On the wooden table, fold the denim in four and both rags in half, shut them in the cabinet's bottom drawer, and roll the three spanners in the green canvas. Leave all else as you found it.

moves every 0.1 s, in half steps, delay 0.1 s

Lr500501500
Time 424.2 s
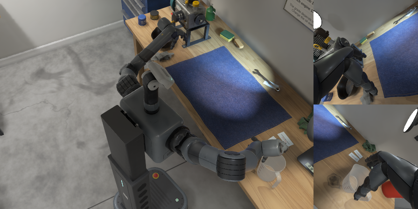C552 R631838433500600499577500564096t517487622i529606624m506607625r482607621e555740370 L528837633500600500422500437096t517513622i529394624m506393625r482393621e451828563

R494498511t500506502i499494501m500494500r501494500 L496498479t500495502i499506501m500506500r501506500
R488494529t500511502i499489501m500488500r501488500 L493494447t500489502i499511501m500512500r501512500
R481490541t500511501i499489501m500488500r501488500 L489492426i499511501m500512500r501512500
R480488542t500512500i499488500m500488500r501489500 L489492420t500489500i499512500m500512500r501512500
R481490544t500510500i499488500m500488500r501488500 L490494421t500490500i499512500m500512500r501512500
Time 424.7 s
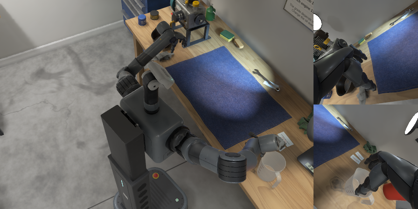C552 R628837440500600499577501564080t517498624i528595625m506596625r483595621e556742369 L526836622500600500422500437081t517503624i528405625m506405625r483405621e446831560

R481490544t500511500i499489500m500488500r501489500 L490494421t500490500i499511500m500511500r501511500
R480490545t500507500i500497500m500498500r501493500 L490492421t500495500i500504500m500505500r500505500
R480490545t501519499i499492500m500495500r500497500 L490492421t500496500i500503500m500504500r500503500
R481490544t500502500i500499500m500498500r500499500 L490492421t500497500
R481490541503502500500t500509499i499493499m500495499 L490492421t500497500
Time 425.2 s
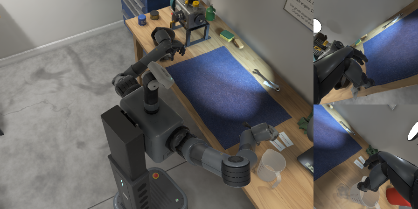C552 R623834452500600499577501564051t517516624i527581625m506584625r484583621e560746368 L523834600500600500422500437059t517492624i527417625m506416625r484416621e439838553

R480490542t499494500i500502500m500499500 L490492421t500497500i500502500
R481490544500500500500 L490494421t500491500i500506500m500503500
R487494533 L492496443t500499500i500501500m500501500
R495498513t500497500 L496498476i500498500m500499500
L501500496500500500500
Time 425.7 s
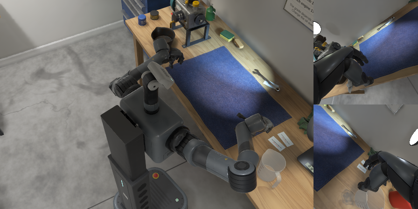C552 R619832462500600500578500563053t517512624i527582625m506582625r484583621e567754366 L521832582500600500422500437050t517486624i526421625m506419625r484417621e435841548

Lm500499500
hold
B500500503
B500500511
B500500523
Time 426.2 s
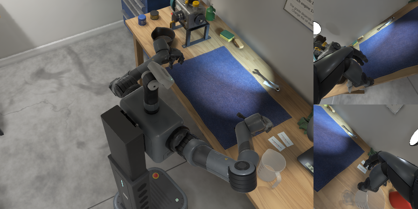C552 R618832462500600500577500563054t517511624i527582625m506582625r484583621e567754367 L520832582500600500423500437055t517489624i527418625m506417625r484417621e435841547

R500500503 L496500502 B500500535
R499498504 B500500546
R498498503 B500500554
B500500561
R499500502 L497500500 B500500568
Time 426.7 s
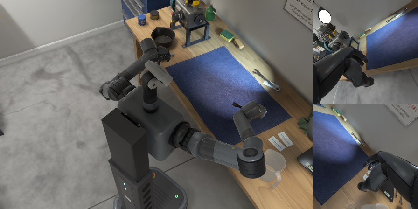C552 R613832488500600500565500576054t517511624i527582625m506582625r484583621e581754385 L495832588500600500435500424055t517489624i527418625m506417625r484417621e417841538

B500500572
B500500576
B500500580
B500500581
B500500578
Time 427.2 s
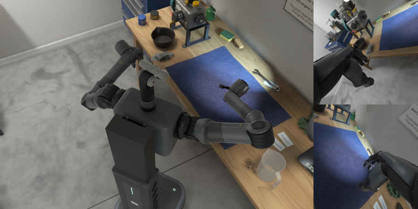C552 R596832526500600500540500592054t517511624i527582625m506582625r484583621e594755417 L453832587500600500460500409055t517489624i527418625m506417625r484417621e393841517

B500500576
B500500572
B500500567
B500500558
B500500549
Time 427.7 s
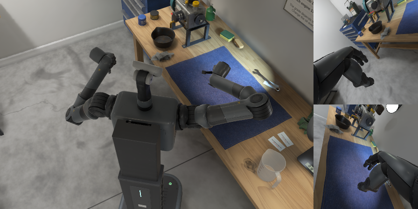C552 R573832552500600500517500599054t517511624i527582625m506582625r484583621e598755443 L420832578500600500483500401055t517489624i527418625m506417625r484417621e380841497

R501500498 L503500500 B500500539
B500500529
B500500519
R503500500 L502498501 B500500508
R504500498 L503498502 B505500501
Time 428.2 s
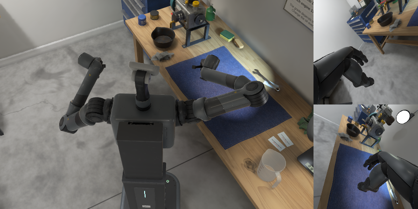C552 R560832562500600500505500600054t517511624i527582625m506582625r484583621e597755460 L405832570500600500495500400055t517489624i527418625m506417625r484417621e374841483

B516500499
B529500499
B539500500
L500506510 B549500500
B556500500
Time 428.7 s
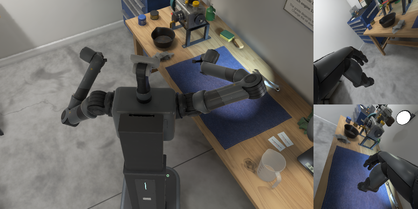C552 R561832579500600500505500600054t517511624i527582625m506582625r484583621e598754477 L406832587500600501495501400055t517489624i527418625m506417625r484417621e375841500

B561500500
B563500500
B564500500
B563500500
B558500500
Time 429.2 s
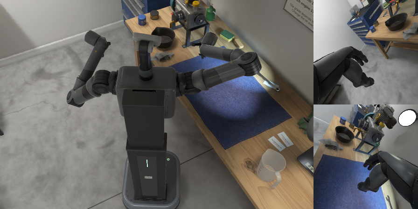C552 R563832610500600500505500600054t517511624i527582625m506582625r484583621e599754504 L408832618500600500494500400055t517489624i527418625m506417625r484417621e376841528

B551500500
B541500500
B532500500
B520500500
B508500500
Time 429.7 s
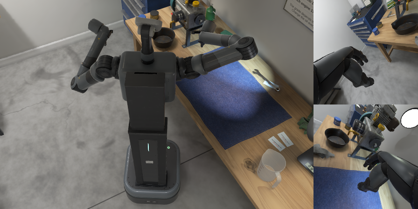C552 R564833634500600500505500600054t517511624i527582625m506582625r484583621e601754532 L409833643500600500494500400055t517489624i527418625m506417625r484417621e377841555

hold
hold
hold
hold
hold
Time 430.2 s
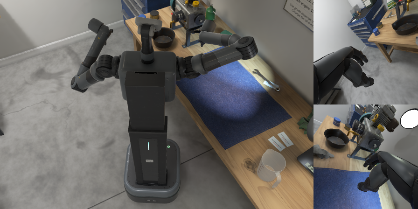C552 R564832634500600500505500600054t517511624i527582625m506582625r484583621e601754532 L409832642500600500494500400055t517489624i527418625m506417625r484417621e377841555

L484492500503486502500
L467482497506472502500
L460480496508466503500
L463482499508466503500
L463482502508466503500
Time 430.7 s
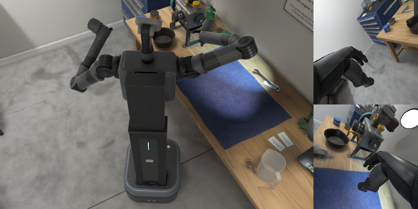C552 R564832634500600500505500600054t517511624i527582625m506582625r484583621e601754532 L403829642498600504515505401055t517489624i527418625m506417625r484417621e377841555

L462482500508466503500
L463482499508466503500
L463482499508466503500
L463482499508466503500
L462482500506466505500
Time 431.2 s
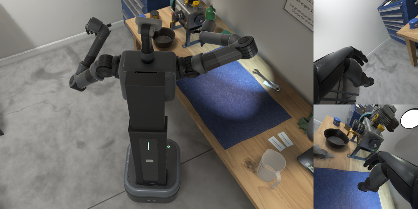C552 R564832634500600500505500600054t517511624i527582625m506582625r484583621e601754532 L391823642493599511548513413055t517489624i527418625m506417625r484417621e376839556

L462482500506466505500
L463482502508466503500
L464482500508466503500
L466484499506468505500
L477490500503480502500
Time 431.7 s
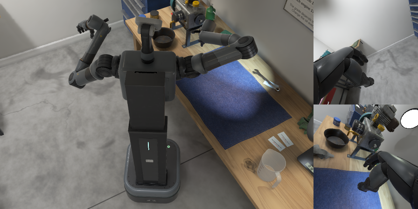C552 R564832634500600500505500600054t517511624i527582625m506582625r484583621e601754532 L382819643486598513570519431055t517489624i527418625m506417625r484417621e375837559

hold
hold
hold
B500500502
B500500510
B500500521
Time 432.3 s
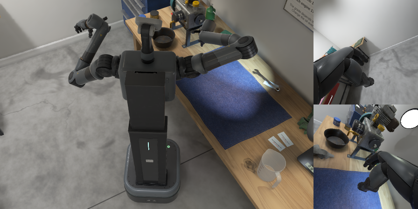C552 R564832634500600500505500600054t517511624i527582625m506582625r484583621e601754532 L379818642484598513574520436055t517489624i527418625m506417625r484417621e374836560

R497500500 L498500499 B500500534
B500500544
L496500499 B500500552
R497498500 L497500498 B500500560
B500500566
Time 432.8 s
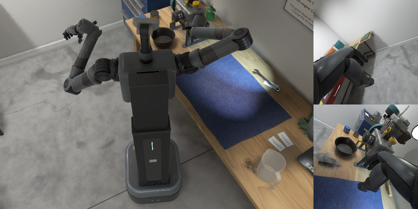C552 R545832645500600500490500599054t517511624i527582625m506582625r484583621e598754548 L362818626483598511583520448055t517489624i527418625m506417625r484417621e370836546

B500500571
R499500502 B500500575
L498500499 B500500580
B500500581
B500500579
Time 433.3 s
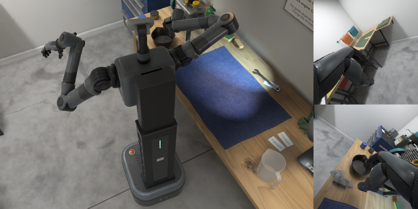C552 R507832659500600500463500593054t517511624i527582625m506582625r484583621e586755579 L336818588480598505594520473055t517489624i527418625m506417625r484417621e366836515

B500500576
B500500572
B500500568
B500500562
R501500498 L502500501 B500500554
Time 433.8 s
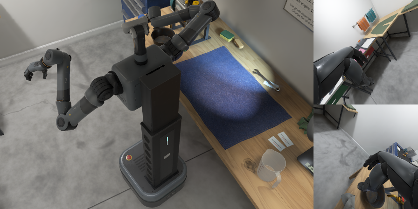C552 R468832661500600500439500579054t517511624i527582625m506582625r484583621e565755606 L323818546480598500598520499055t517489624i527418625m506417625r484417621e372836483

B500500543
B500500534
R503500502 B500500524
R503500502 L500498503 B500500513
R504500501 L500500503
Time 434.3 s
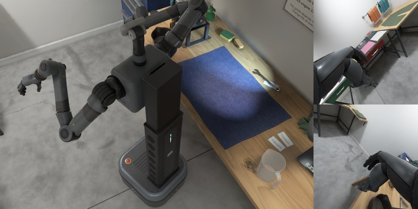C552 R449832658500600500429500570054t517511624i527582625m506582625r484583621e550755618 L320818525480598497597520513055t517489624i527418625m506417625r484417621e379836467

R503500500 L500500503
hold
hold
hold
hold
L511508511500514497500
